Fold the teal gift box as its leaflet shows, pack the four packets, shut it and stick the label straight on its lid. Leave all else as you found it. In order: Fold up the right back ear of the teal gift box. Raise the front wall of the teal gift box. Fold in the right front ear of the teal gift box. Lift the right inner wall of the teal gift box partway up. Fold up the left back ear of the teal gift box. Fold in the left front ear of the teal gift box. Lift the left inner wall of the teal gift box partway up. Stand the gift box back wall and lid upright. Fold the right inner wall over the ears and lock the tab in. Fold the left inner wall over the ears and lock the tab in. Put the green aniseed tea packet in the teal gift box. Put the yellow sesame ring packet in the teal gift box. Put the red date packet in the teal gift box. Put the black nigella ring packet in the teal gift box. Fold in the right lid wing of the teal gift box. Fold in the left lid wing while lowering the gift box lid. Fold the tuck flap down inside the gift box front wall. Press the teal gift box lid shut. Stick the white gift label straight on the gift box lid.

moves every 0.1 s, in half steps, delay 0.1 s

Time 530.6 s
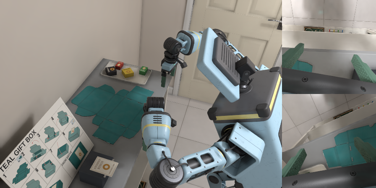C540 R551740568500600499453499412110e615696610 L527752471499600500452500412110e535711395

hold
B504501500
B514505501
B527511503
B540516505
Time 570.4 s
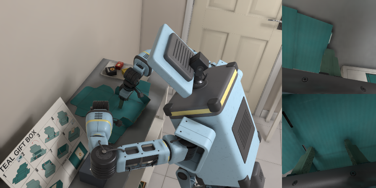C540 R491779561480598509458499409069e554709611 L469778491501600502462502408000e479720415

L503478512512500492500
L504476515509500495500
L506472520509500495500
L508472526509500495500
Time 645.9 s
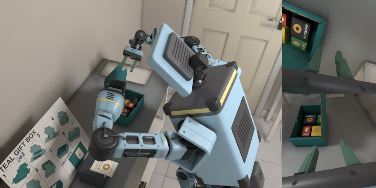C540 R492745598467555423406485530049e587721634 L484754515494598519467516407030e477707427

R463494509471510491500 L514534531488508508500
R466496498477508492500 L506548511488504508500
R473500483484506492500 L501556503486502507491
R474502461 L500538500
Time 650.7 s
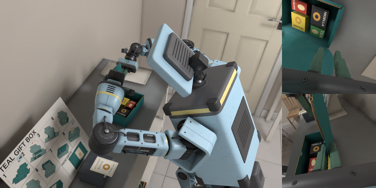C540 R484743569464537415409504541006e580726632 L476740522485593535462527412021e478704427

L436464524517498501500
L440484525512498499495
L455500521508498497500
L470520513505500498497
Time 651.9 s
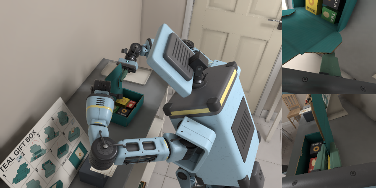C540 R485743569465538414408503539007e580726632 L465741524488580558466552422000e479713417

L546504519530500487500
L541500530528502487500
L531496538526502486500e499516497
R500500500502504505500 L525496531520502489500
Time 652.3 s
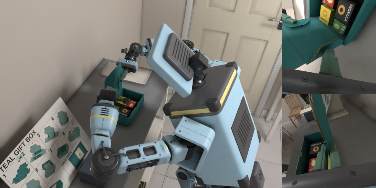C540 R485743569465537414408503539007e580726632 L474741527494568574471569434000e481719411

R509502495508504517500 L524504511
R518502490512504526500 L523510497
R521504488513502528500 L523514493499504497500
R518504489513502528500 L522516490498506495500
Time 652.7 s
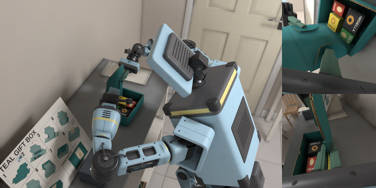C540 R487744569460537416409491540006e584726633 L479742531498561579474576441000e481721411

R513506491511502523500 L522520490498506495500
R512506492509500519500e519498507 L522524490498506495500
R511506494508500517500e517496506 L522526490496508494500
R511506494508500517500e520506505 L519526491496508494500
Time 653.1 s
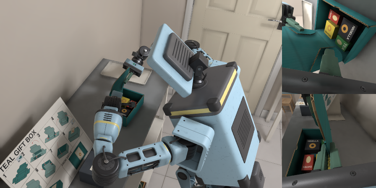C540 R490744567453536420412471538006e590727635 L484746528503561579474577441000e482723408

R511508494508500517500 L517526492497506497500
R511508494507500519500 L514528493497506497500
R511508494507500519500 L513530495498506495500
R511508494508500517500 L511526496498506495500
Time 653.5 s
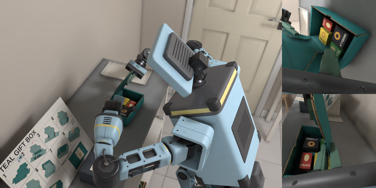C540 R493745566448534422417457536006e594729636 L488752527510563577474576441000e482725407

R511510494508500517500 L508524497
R511510494508500517500 L506512483494504499500
R511510494508500517500 L506488459488502503500
R512512492511500520500 L505468445483500508500
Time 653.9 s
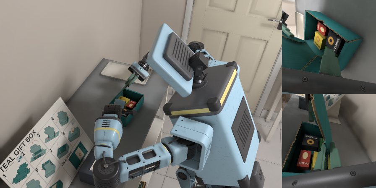C540 R495747565443531424424444534006e598731637 L490756525514565575474576440000e483727406

R515516491512500527500 L506462448481502509500
R516518494513498530500 L510456465476502509500
R513520495512498527500 L515448483472502509500e485446533
R511516496509500519500 L520440496467502509500e480434553
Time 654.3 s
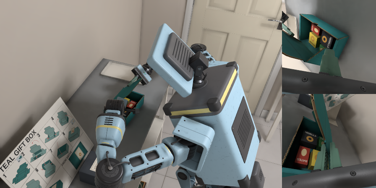C540 R498750563438526426437428528006e602735638 L492748514510576565469564430000e485721402

L519438502467504509500
L521442507468504507500
L522446514470502508500
L524456524472502509540
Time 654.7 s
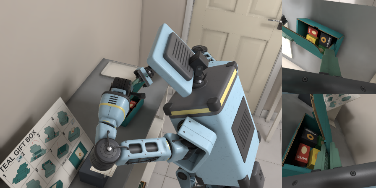C540 R500751562435523428444421525006e604737638 L496735514506590544464543417000e481706416

R499502502500500500500 L525472536472502507540
L529488553476502504540e505450599
L534500570478502505540
L538506581478502505540
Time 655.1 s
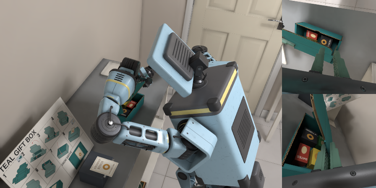C540 R500751562435523428444421525006e604737638 L502728522502597525461523411028e480694436

L542506585478502505540
L538504579478500505534
L533502568482500505500
L523502546488500503500e532486565
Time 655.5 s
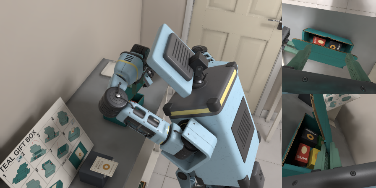C540 R500751562435523427444421525006e604737638 L511729540498600507460505409085e486688464

L509502519
hold
hold
L500500500
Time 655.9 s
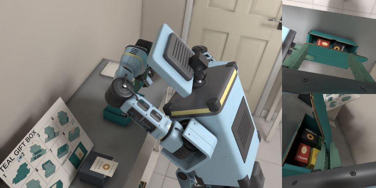C540 R500751562435523427444421525006e604737638 L514729546497600501460499408090e490686473

hold
hold
L505526494500504500500
L508552486500508500500
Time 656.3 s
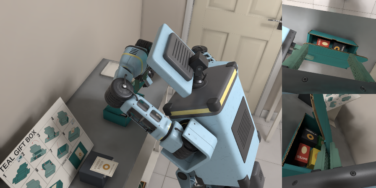C540 R500751562435523427444421525006e604737638 L514730545497600501460500408090e490686473

L511560485500506500500
L508558493500504500500
L500560500e489522499
L489562504
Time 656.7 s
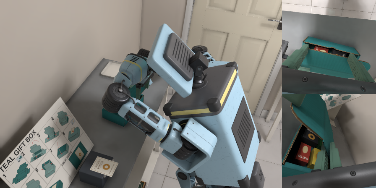C540 R499752563435524428444421525006e604737638 L516742543497600501456500410091e487691472

L483558508
L475552511
L475546511
R503498499 L478542510
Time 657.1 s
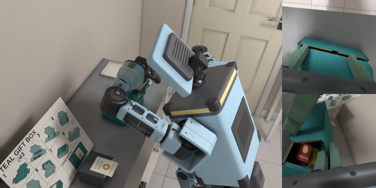C540 R499752563435524428444421524006e604737638 L513753545498600502455501411090e484697472

R506502496502498505500 L485530509501498503500
R509508495507498514500 L492522503502498505500
R510512493508498517500 L497516501502498505500
R510514493508498517497 L497514501502500505500
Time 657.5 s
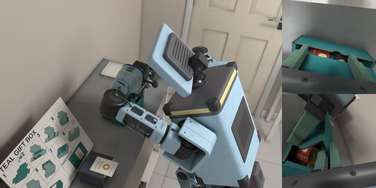C540 R500753562433521429450416522006e605738637 L510760546496600502455500410091e483701473

R509514495508498517500 L497508501502500505500
R509514495509498515500 L497500501502498505500
R509514495508498512500 L497496501502498505500
R507512494506498511500 L500500500503498503500
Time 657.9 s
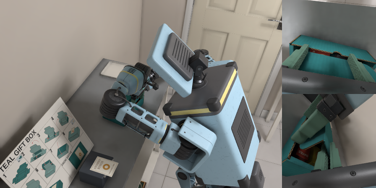C540 R502755562431517430461410517006e608743637 L510761546492600503455500411090e483701473

R506510496506498511500 L503506499503498503500
R504508495505498509500 L501510498502498505500
R503506497 L500516500
L502518501e501500503
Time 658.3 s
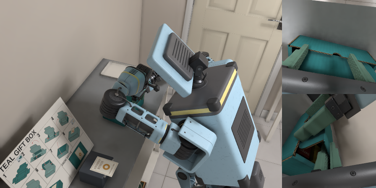C540 R502757562430514430468406513006e609747636 L511763546490599505456500410090e483701473

L501518498
hold
hold
R499500502500500500500
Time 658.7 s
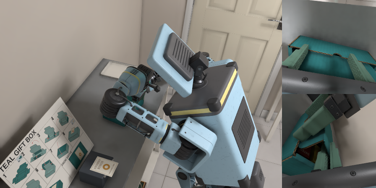C540 R502757562430514430468406513006e609747636 L511763546489599506455500411091e484700473

hold
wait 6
R499500502500500500510
hold
hold
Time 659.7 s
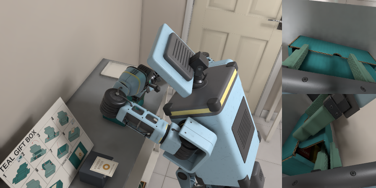C540 R502757562430514430468406513013e609747636 L511763546489599506455500411091e484700473

R509502515500498500497
R524504539
R531506556
R529504557
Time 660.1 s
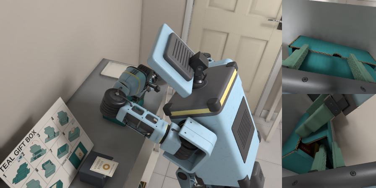C540 R505757565430514430468406513014e613748636 L511763546489599506455500411090e484700473

R520490542
R510470522
R501468507
R498486504500500500503
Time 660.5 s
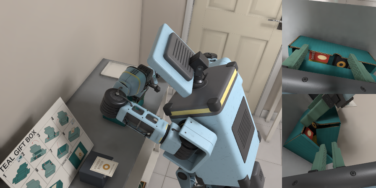C540 R509754574430514430468406513014e621747636 L511763546489599506455500411091e484700473

hold
hold
R497500501
hold
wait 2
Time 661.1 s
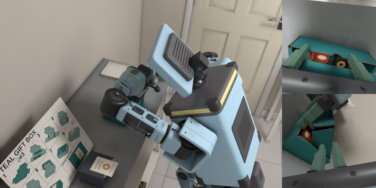C540 R509752575430514430468406513017e621746636 L511763546489599506455500411091e484700473

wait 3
R497502501
hold
hold
R495496502
R481476502500504500500
R466458502497508501500
R465458499497508501500
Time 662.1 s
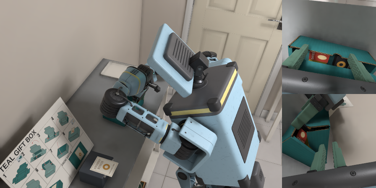C540 R507748575429514431468406514017e620745636 L511763546489599506455500411091e484700473

R470470493500506500500
R473486477500504500500e467478505
R474498461
R475502458
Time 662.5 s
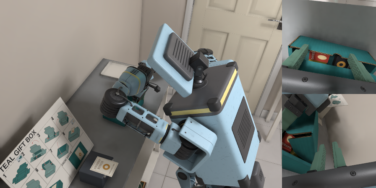C540 R500743571426513434469406516017e613741637 L511763546489599506455500411091e484700473

R482506463
R497516472
R511528481
R521542483
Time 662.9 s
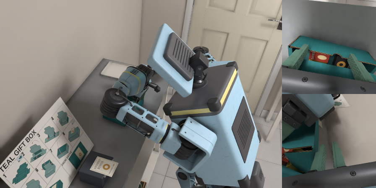C540 R498744564426513434470406516016e606739638 L511763546489599506455500411091e484700473

R520546485 L498516499
R515534491 L497506501498500499500
R507520499 L502492501498502499491
R504518500 L511478494500502500500
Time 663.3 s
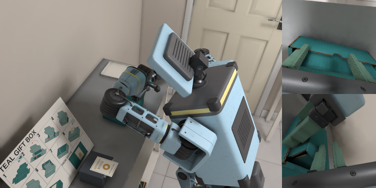C540 R502752561426513434469406516016e609742637 L511763546489599505454500411090e484700473

R505520498 L518464484
R505524498 L514456469501498503491
R505528498 L502454457502498505500
R503528499 L498454451502500505491
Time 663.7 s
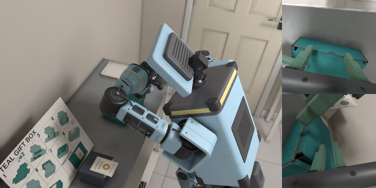C540 R503756561426513434470406516016e610744637 L514755541487599506454500411072e484696470

R500526500 L499458455503500503500
R500518500 L501474474501500503491
hold
L499502502500500500491
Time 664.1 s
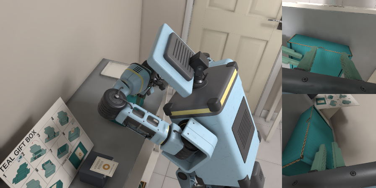C540 R503759561426513434470406515014e611748636 L514748533484598508454500411054e483691462

hold
L497500501500500500495
hold
hold
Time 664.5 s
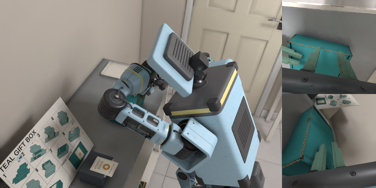C540 R503759561426513434470406515014e610748636 L514748533484598508454500411040e483691462

hold
R502496505
R502478510
R503464512
R504460511
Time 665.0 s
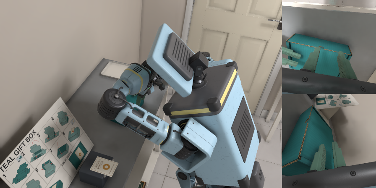C540 R503757562426514434469406516017e611746636 L513748533484598508454500411040e483691462

R502476505
R499492502
hold
hold
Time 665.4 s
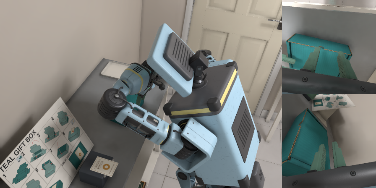C540 R504752563426513434469406516017e612743637 L514748533484598508454500411040e483691462

hold
hold
R501500498
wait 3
B496500500
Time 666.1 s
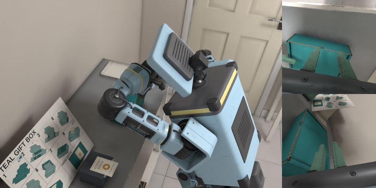C540 R504752563426513434469406516017e612743637 L514748533484598508454500411040e483691462

B484500500
B469500500
B456500500
B448500500
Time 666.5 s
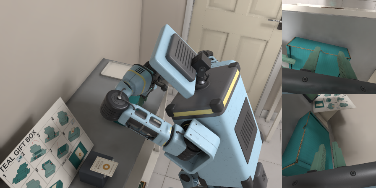C540 R509752561426513434469406516017e618743634 L518748531485599508454500411040e489691459

B448500500
B455500500
B467500500
R497502503 B483500500
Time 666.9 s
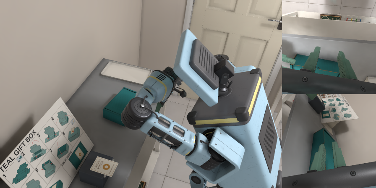C540 R530751550426513434469406516017e638743624 L540747520484598508454500411040e509691449

hold
L494504504
hold
hold
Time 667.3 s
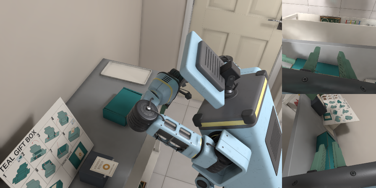C540 R533752548426513434469406516017e642743622 L543748518484598508454500411040e513691447

hold
hold
hold
R494496495510494498493 L482500481510494498491
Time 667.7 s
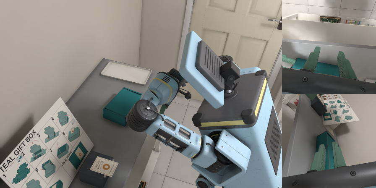C540 R533752548426513434469406516017e641743622 L543748518484598508454500411040e513691447

R485490489519486498500 L465500462520486496500
R479482484524482496493 L451502444526482492492
R478480486528482493496 L444502439528480491500
R480486491529484494500 L444500439529480494500
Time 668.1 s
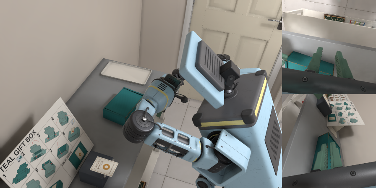C540 R531750546432522430467406502008e635740622 L536748511486597519462513408030e509695431

R485500495527486495500 L444500439529480494500e508540367
R487522499524488496500 L443498441530480492500e522542367
R488540501525488494500 L444498439528480491500e532546372
R487536505528488493500 L442500438528480493500
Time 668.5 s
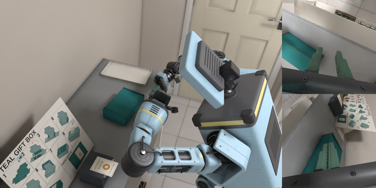C540 R527750545441540429464409479001e626735622 L524748497487591539478536409030e511704402

R485518509529488494500 L442498440529480494500
R483506512532490493500 L445498437529480494500
R485498517535490492500e462456491 L449498433529480494500
R486494522535492492500 L455498431528480491500
